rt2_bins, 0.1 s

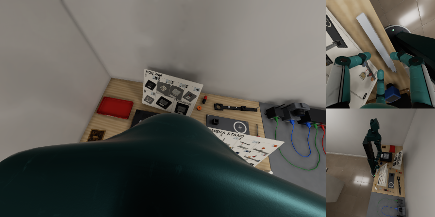R 80 -247 896, 0 1 -100, -46 89 1, 53, tips 0 -35 152, 30 17 152, -30 17 152. Base. Camera 89 11 1691, 40 7 -91, 17 -99 0

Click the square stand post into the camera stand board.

0 128 128 128 128 128 128 162 128 128 128 128 128 128 128 128 128 128 128 128
